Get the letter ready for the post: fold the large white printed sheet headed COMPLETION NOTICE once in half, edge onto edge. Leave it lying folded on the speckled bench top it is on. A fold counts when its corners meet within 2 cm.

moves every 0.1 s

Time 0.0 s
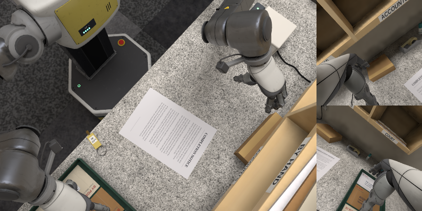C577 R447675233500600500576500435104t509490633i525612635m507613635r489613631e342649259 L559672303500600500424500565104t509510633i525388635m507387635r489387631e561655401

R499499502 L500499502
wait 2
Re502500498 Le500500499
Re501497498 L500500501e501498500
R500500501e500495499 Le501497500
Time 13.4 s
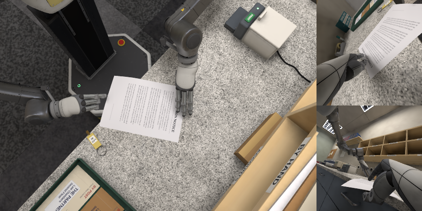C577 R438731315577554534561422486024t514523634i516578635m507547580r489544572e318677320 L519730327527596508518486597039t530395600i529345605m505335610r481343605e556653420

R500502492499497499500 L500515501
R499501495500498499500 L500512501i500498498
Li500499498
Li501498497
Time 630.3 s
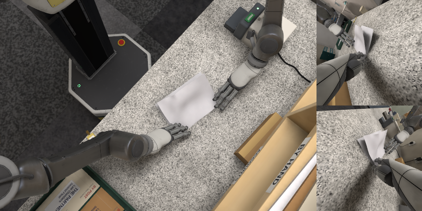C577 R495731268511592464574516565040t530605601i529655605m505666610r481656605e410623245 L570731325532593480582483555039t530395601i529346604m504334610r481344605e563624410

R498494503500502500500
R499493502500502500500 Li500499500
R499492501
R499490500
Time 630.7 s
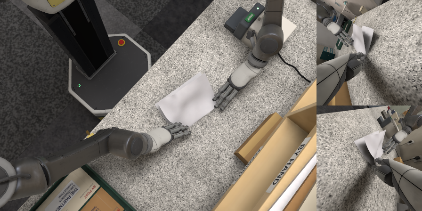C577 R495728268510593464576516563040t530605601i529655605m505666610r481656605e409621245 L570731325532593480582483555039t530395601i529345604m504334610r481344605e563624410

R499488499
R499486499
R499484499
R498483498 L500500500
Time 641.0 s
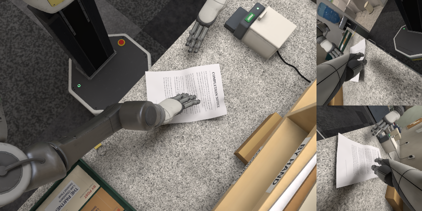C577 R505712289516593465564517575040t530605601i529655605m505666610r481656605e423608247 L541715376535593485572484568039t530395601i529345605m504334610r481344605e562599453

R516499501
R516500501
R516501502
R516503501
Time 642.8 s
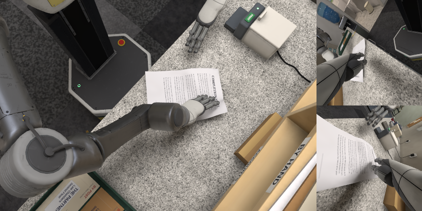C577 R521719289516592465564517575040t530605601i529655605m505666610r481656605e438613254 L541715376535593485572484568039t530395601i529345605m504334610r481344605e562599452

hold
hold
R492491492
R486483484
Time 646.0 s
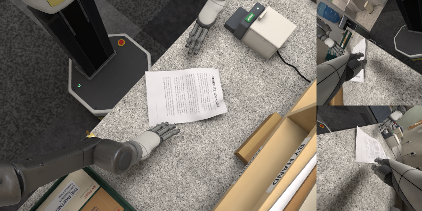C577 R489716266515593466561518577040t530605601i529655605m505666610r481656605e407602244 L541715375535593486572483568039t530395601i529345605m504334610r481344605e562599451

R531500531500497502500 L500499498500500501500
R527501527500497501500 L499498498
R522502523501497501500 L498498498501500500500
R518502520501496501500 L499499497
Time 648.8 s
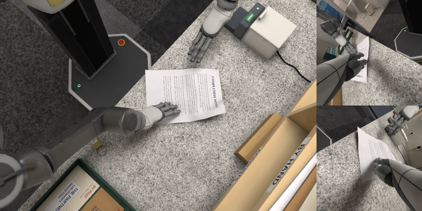C577 R487730287506594466571521568040t530605601i529655605m505666610r481656605e411624245 L543715367531594489573484566039t530395601i529345605m504334610r481344605e564597441

R482499510500507500500 L500499497
R483500511500507500500 L500499497
R483500511500507500500 L500499498
R483500511500507500500 L500499498501501501500
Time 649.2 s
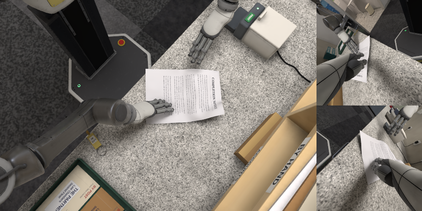C577 R478730292502594465578520559040t530605601i529655605m505666610r481656605e404630245 L544715365531594489573484566039t530395601i529345605m504334610r481344605e564597440

R484499512500507500500 L500499498
R484499512500507500500 L500499497
R484500513500507500500 L499499497
R484500514500507500500 L499499498
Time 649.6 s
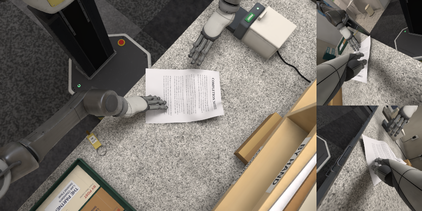C577 R472731297498594466584520550040t530605601i529655605m505666610r481656605e399635246 L544715364530595489574484566039t530395601i529345605m504334610r481344605e564597438

R485499514500507500500 L500499498
R485499513500507500500e495511503 L500499498
R487500512500506500500e497510503 L500499497
R488500511500505500500e498510504 L500499497
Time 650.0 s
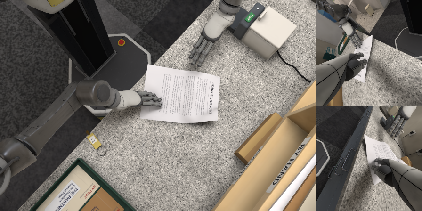C577 R466730302494594466588520542040t530605601i529655605m505666610r481656605e396640247 L544715363530595489574484566039t530395601i529345605m504334610r481344605e564597437

R490500510500505500500e498509503 L500499497501500501500
R492499509500504500500 L500499498
R495499506500503500500
hold
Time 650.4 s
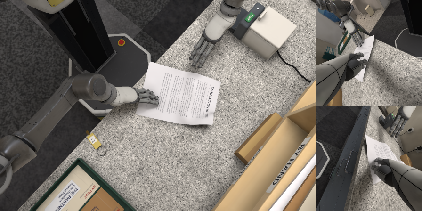C577 R463730305493594467591520537040t530605601i529655605m505666610r481656605e394643248 L545715362529595490574484565039t530395601i529345605m504334610r481344605e564597436

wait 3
R499500500
hold
R499500500
hold
hold
R505493495500496500500 L500506492500496499500
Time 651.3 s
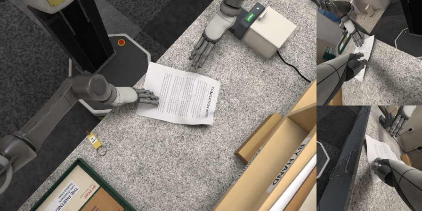C577 R463730304493594467590520538040t530605601i529655605m505666610r481656605e394643248 L545715362529595490574484566039t530395601i529345605m504334610r481344605e564597436

R512488490500493500500 L501512484499491499500
R518489486501493500500 L502515481499489500500
R521494484501494500500 L502514482499489500500
R524496482500494500500 L502513485499490499500
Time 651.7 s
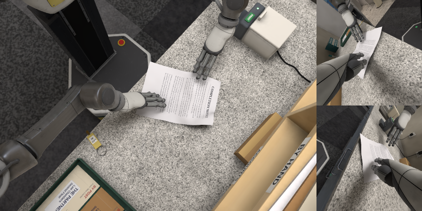C577 R472727298496594466586520547040t530605601i529655605m505666610r481656605e398636246 L546721354531595495562484577039t530395601i529345605m504334610r481344605e565603429

R527497480500495500500e520481497 L500513489499490499500
R527498481500495500500e521482498 L500512494499491499500
R525498483500495500500e519485499 L499511497500492499500
R518499488500496499500e514490500 L499510499
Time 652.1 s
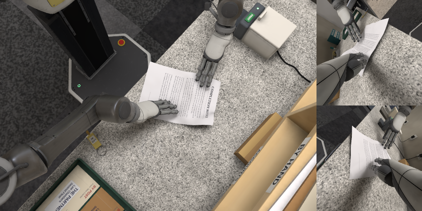C577 R482727291498594466582521553040t530605601i529655605m505666610r481656605e406628245 L546726352532595498553484583039t530395601i529345605m504334610r481344605e565608425

R510500492500497499500e508494500 L499510500
R503503497 L499509501499500500500
R500506500500499500500 L498509501
R499510501 L499508501e500510496
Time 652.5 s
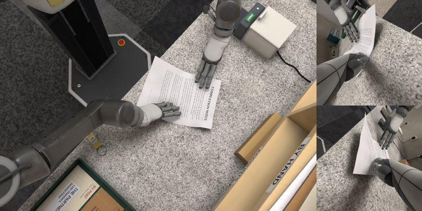C577 R485728289500594466581520555040t530605601i529655605m505666610r481656605e408628245 L546730352532595498552484584039t530395601i529345605m504334610r481344605e566613425

R498512501 L499507500
R494508502500501500500 L498504499500501500500
R491501504500503500500 L496500499500503500500
R487499506500504500500 L494500499500504500500
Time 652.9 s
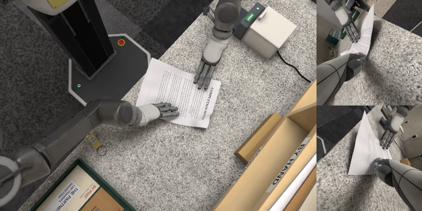C577 R483731290499594467582520553040t530605601i529655605m505666609r481656605e406632245 L545733351532595497554484583039t530395601i528345605m504334610r481344605e565614424

R485499507499504500500m500499501 L493499498500504500500
R484500508500504500500 L493499497500504500500
R483500508500505500500 L493499497500505500500i501500500
R483500509500505500500 L493500498500505500500
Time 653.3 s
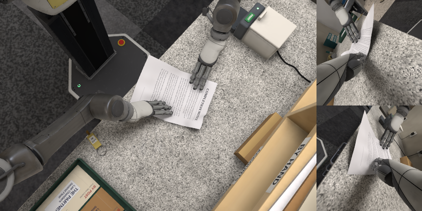C577 R476731293496594467586520547039t530605601i529655605m504665610r481656605e401635245 L543733350532595495559484579039t530395601i529345605m504334610r481344605e565615423

R483500510500505500500 L492499498500505500500
R483499510500505500500 L492499498500505500500
R483499510499505500500e492505503 L492499498500505499500
R483500510499505500500 L493500498500505499500
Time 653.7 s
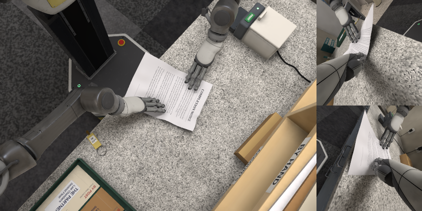C577 R469731297494594466589520541039t530605601i529655605m504665610r481656605e396638246 L540732348532594493565484574039t530395601i529345605m504334610r481344605e565615421

R484500511500505500500 L492500498500505500500
R483500512500505500500 L492500499500505500500
R484499511500505500500 L492499499500505500500
R485499511500504500500 L492499499500505500500
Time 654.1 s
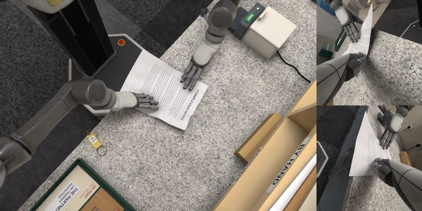C577 R462731301492594467592520534039t530605601i529655605m504665610r481656605e391642248 L537733347531595490570484569039t530395601i529345605m504334610r481344605e565615419

R487500510500504501500 L493499499500505500500
R489500510500504501500 L494499499501504500500
R491500508500503500500 L495499500501503500500
R494499504
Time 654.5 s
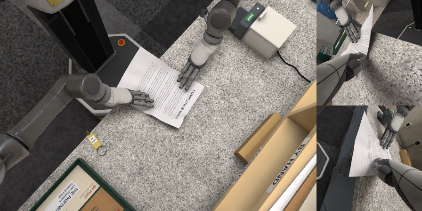C577 R458731304490594468593520530039t530605601i529655605m504665610r481656605e388646249 L535733347530595489574484565039t530395601i529345605m504334610r481344605e565614417

R497499502
L499500500
hold
hold
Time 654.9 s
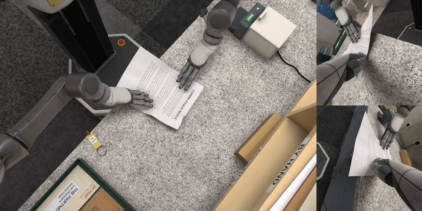C577 R458731305490594468593520530039t530605601i529655605m504665610r481656605e388646249 L534733347530595489574484565039t530395601i529345605m504334610r481344605e565615416

Li499500500
hold
R499498499
R499491495502497497500
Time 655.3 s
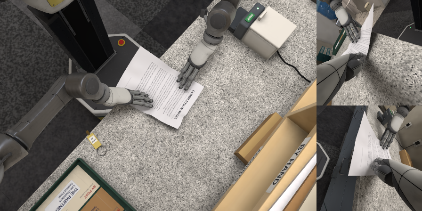C577 R458731304491594468593520530039t530605601i529655605m504665610r481656605e388646249 L534733347530595489574484565039t530395601i528345604m504334610r481344605e565615417

R497485490505494494500
R490485489508494491500e461474497
R480489492510497489500e448479503 L499499501i501500500
R470492497512499487500e435485512 Lm501501501
